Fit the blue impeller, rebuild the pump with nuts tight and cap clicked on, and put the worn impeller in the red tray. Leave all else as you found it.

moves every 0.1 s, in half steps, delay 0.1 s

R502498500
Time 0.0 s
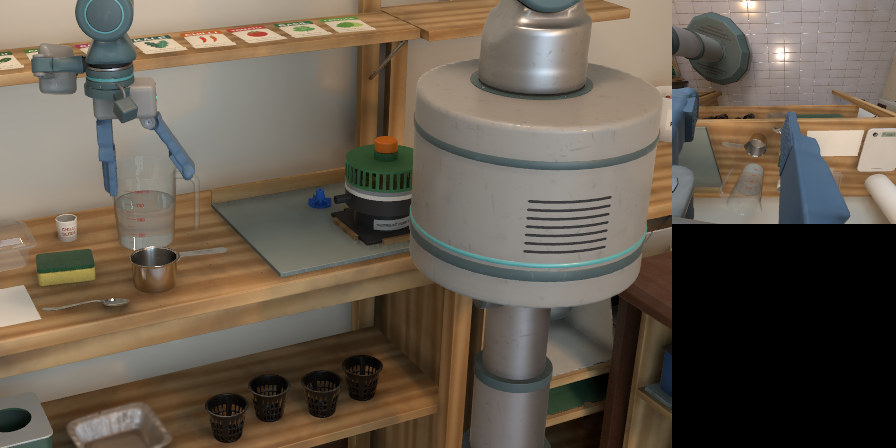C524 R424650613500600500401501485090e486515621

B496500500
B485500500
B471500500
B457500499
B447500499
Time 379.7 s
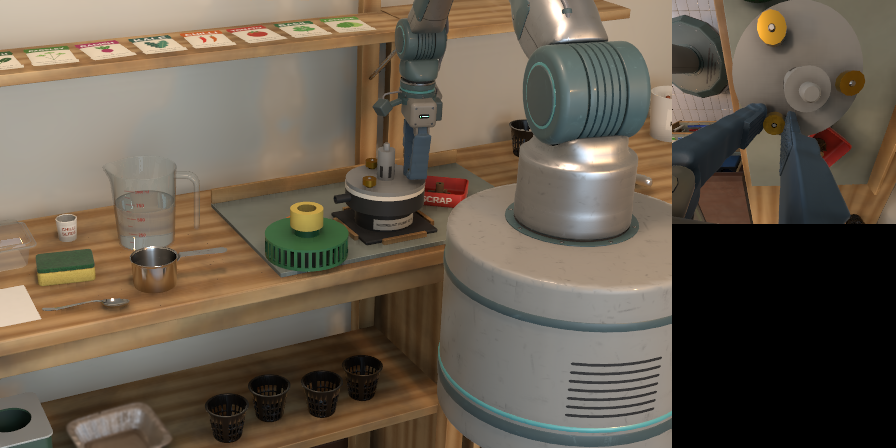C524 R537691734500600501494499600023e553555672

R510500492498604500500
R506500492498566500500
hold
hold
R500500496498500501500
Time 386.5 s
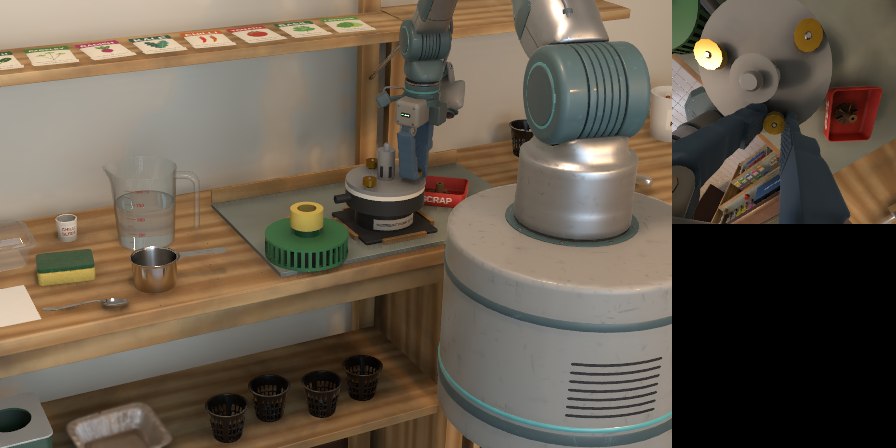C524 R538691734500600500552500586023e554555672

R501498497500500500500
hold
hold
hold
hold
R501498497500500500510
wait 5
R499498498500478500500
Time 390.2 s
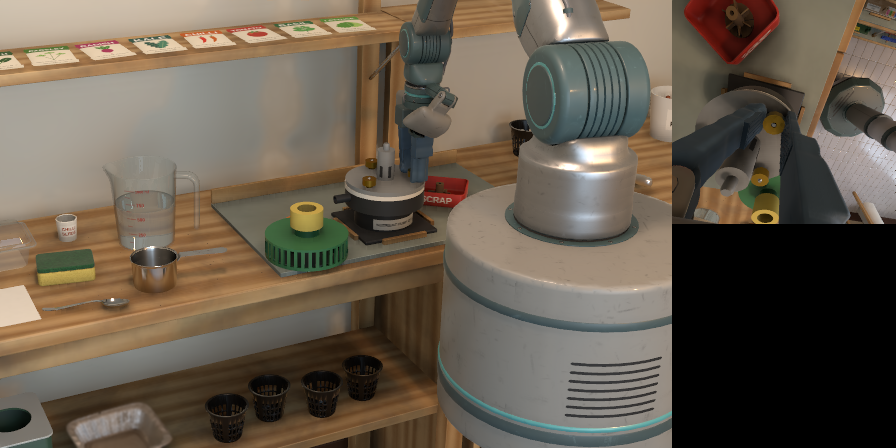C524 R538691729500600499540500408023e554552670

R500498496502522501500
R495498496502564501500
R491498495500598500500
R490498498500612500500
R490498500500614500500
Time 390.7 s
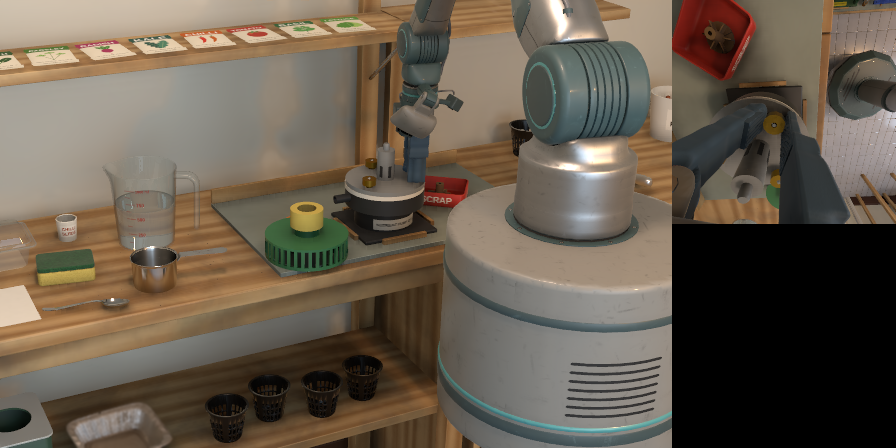C524 R537691729500600500501500400023e553552670

R490498502500612500500
R493498503500612500500
R495498506500612500500
R496498507500612500500
R497498508500612500500
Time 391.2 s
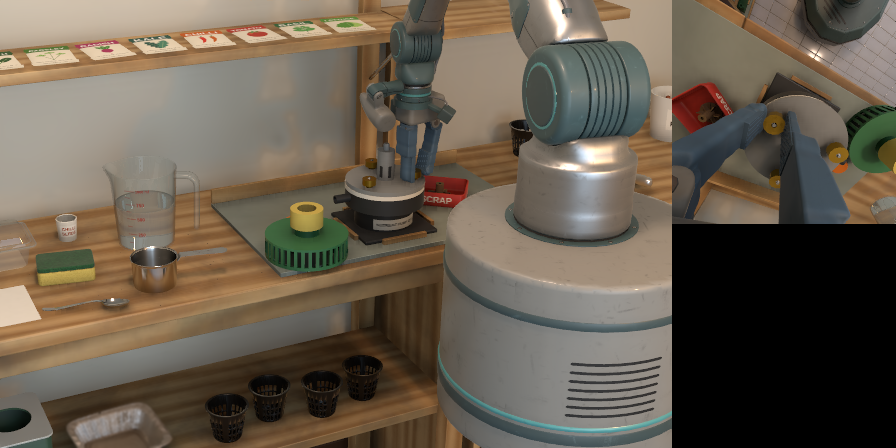C524 R535691730500600500421500439023e551554671

R501498509500614500500
R503498509500612500500
R504498508500612500500
R508498506500612500500
R510498506500612500500
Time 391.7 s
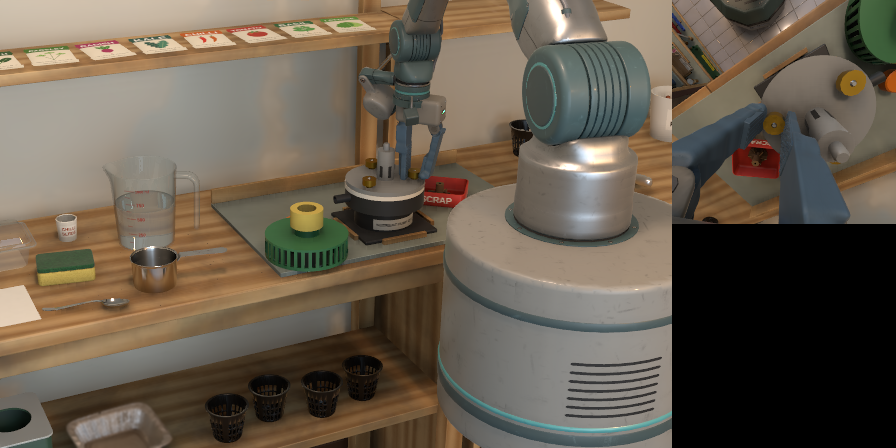C524 R534691733500600499411500545023e552555672

R511498504499612498500
R512498502498610499500
R513498500498612499500
R513498498500612500500
R514498495500612500500
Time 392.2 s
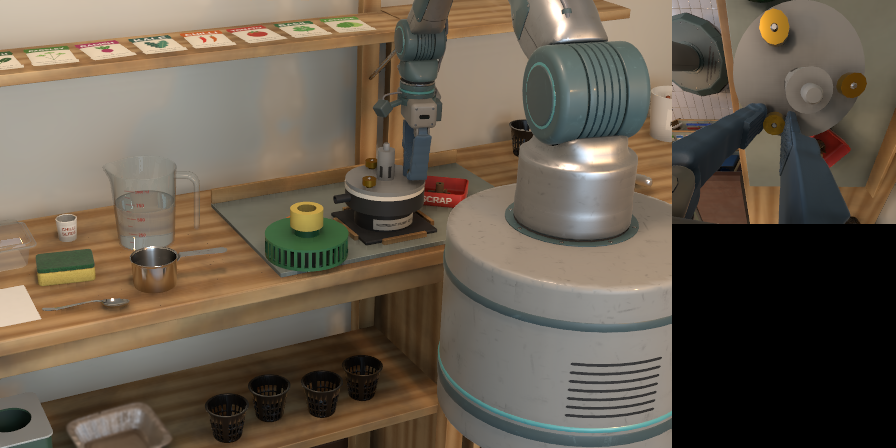C524 R536691734500600500492500600023e553556672

R511498495498590500500
R506498494498548501500
hold
R502498496
hold
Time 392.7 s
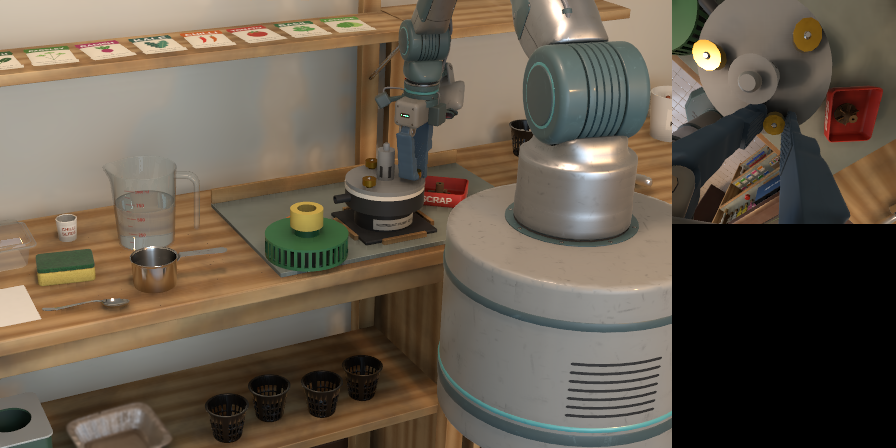C524 R538691734500600500552500586023e554555672

R502498496500500500510
hold
hold
hold
hold
hold
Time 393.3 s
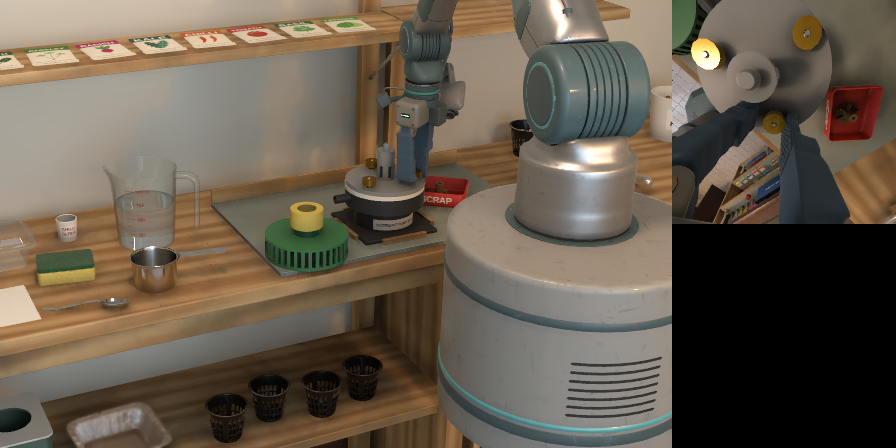C524 R539691734500600500552500585033e554555672

R499498498500478500500
R495498503500436500500
R489498506500400500500
R486496503500388500500
R486496498500388500500
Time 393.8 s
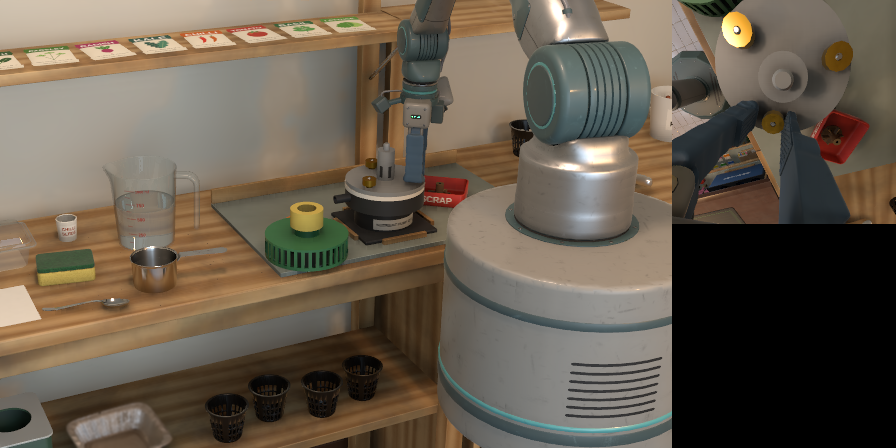C524 R537691735500600500504500600033e554556673

R486498493500388500500
R488498491502388501500
R490498488502388501500
R493496487500388500500
R494498484500388500500
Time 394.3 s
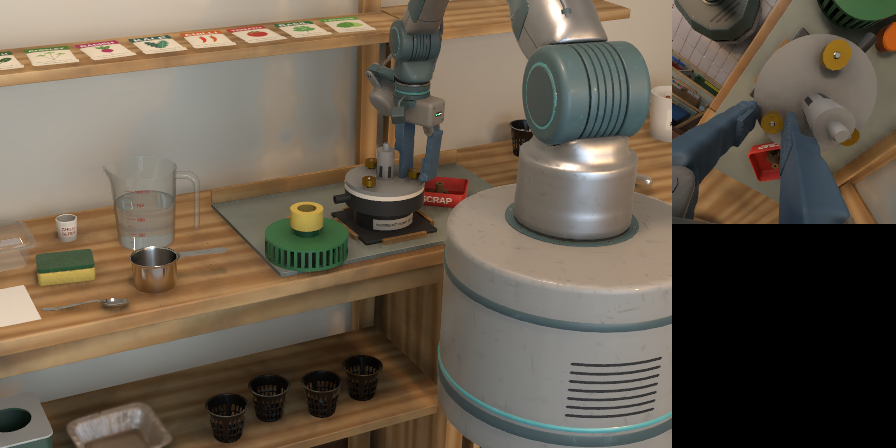C524 R534691734500600500417500556033e552556672

R494498480502388499500
R499496482502388499500
R503496486500388500500
R506498485500390500500
R506500481501388498500
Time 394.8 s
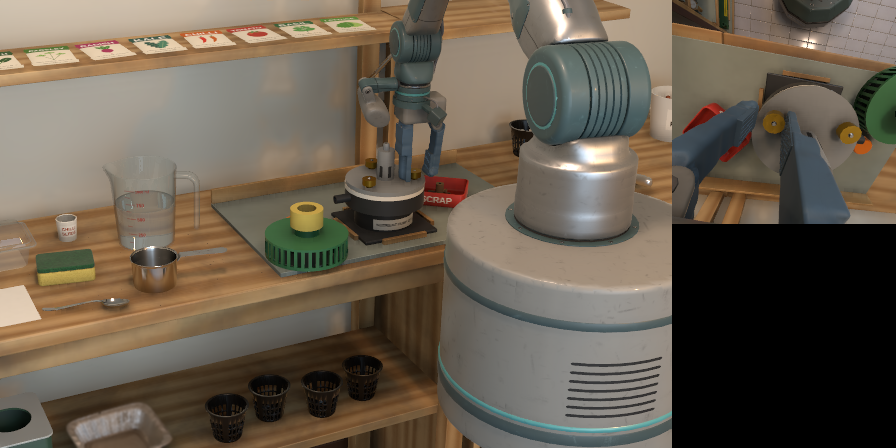C524 R534691730499600500409499459033e551554671

R510498483502386497500
R514498491501388499500
R516498496502390499500
R517498499500388500500
R516498500500388500500
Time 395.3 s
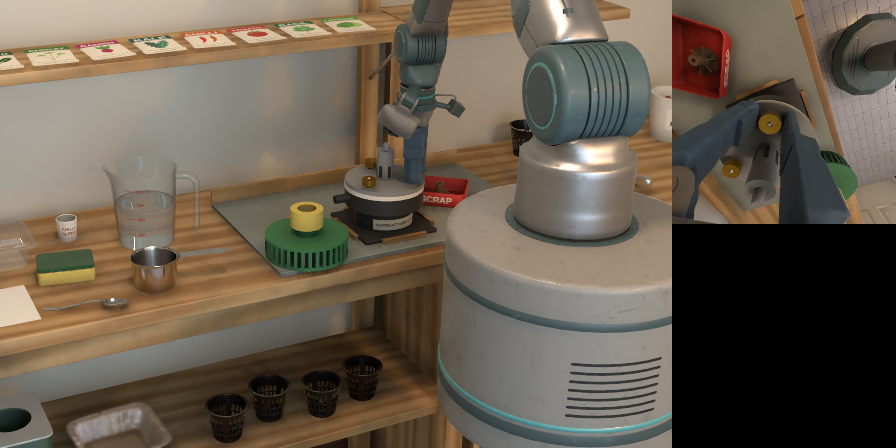C524 R536691728500600500488500401033e552552670

R512498500500410500496
R506496501500452498500
R501498503501486498482
hold
hold
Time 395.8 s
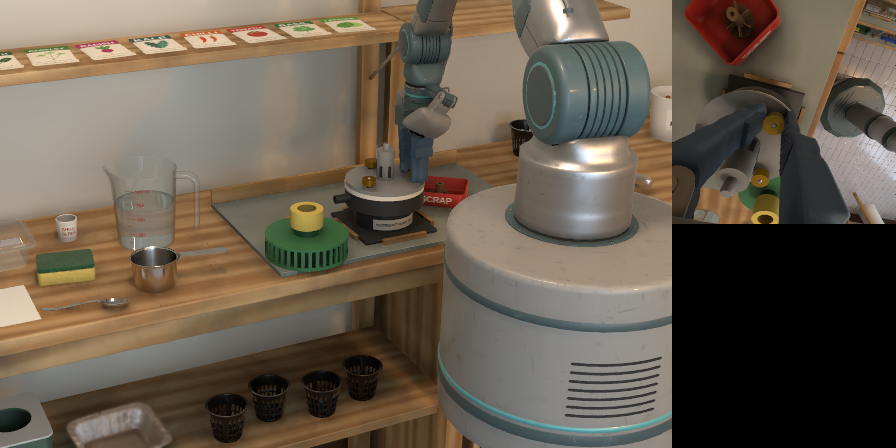C524 R538691729500600500540500408023e553552670

hold
R498498495500522500500
R494498493502564501500
R491498495502598501500
R490498498500612502500
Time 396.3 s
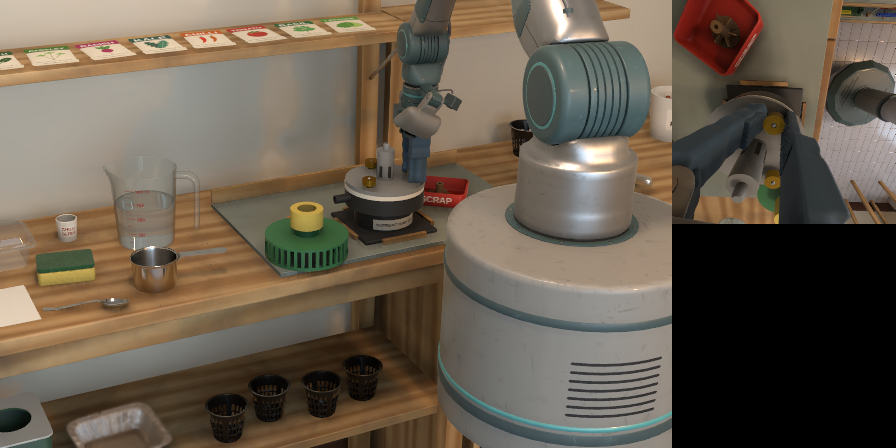C524 R537691729501600500511500401023e553552670

R490498500500614502500
R490498502500612502500
R491498504501612502500
R495498506501612502500
R496498507501612501500
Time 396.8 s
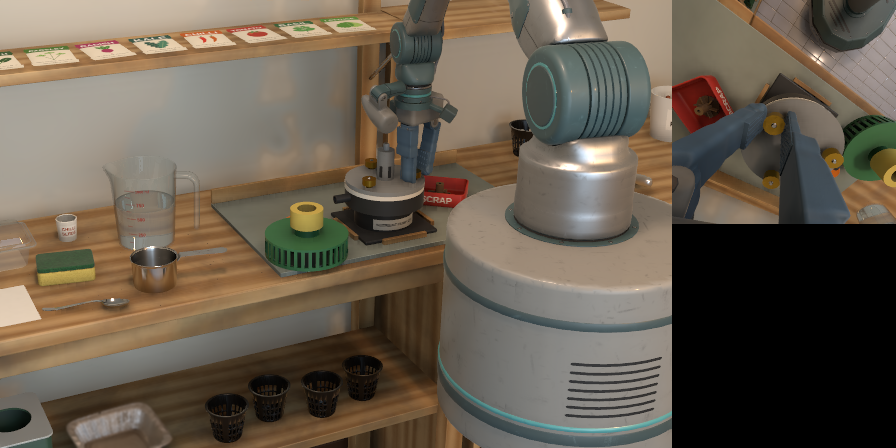C524 R535691729501600500427500431023e551553670

R497498508501612503500
R501498509499612502500
R503498508500612500500
R507498510500612500500
R508498508500612500500
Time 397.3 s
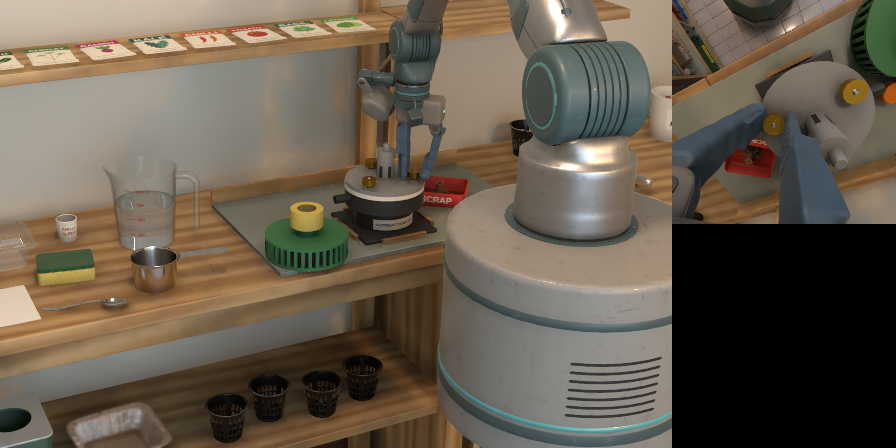C524 R534691732500600500407500536023e551555671

R510498506500612500500
R512498506499614498500
R514498501498612499500
R514498499498610499500
R515498498498610499500
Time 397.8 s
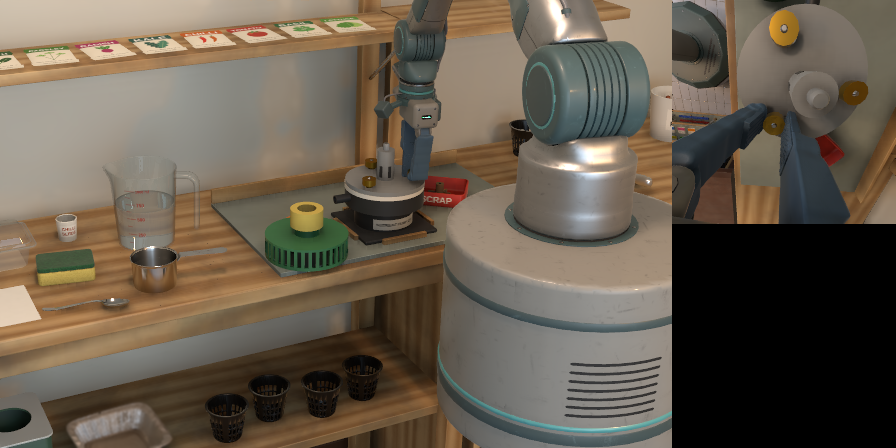C524 R536691734499600500482500598023e553556672

R514498495498610500500
R513498492498590500500
R508498493498548501500
hold
hold
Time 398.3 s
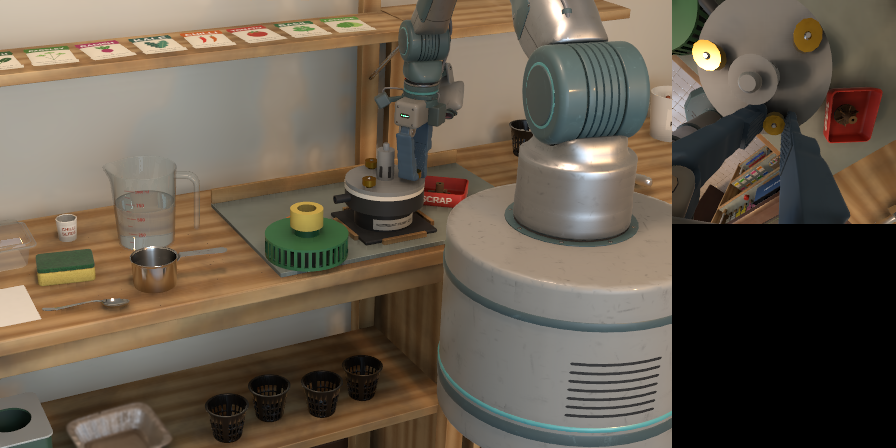C524 R538691734500600501552500586023e554555672

R502498499500500500500
hold
hold
hold
R502498499500500500500
hold
hold
hold
hold
R502498499500500500510
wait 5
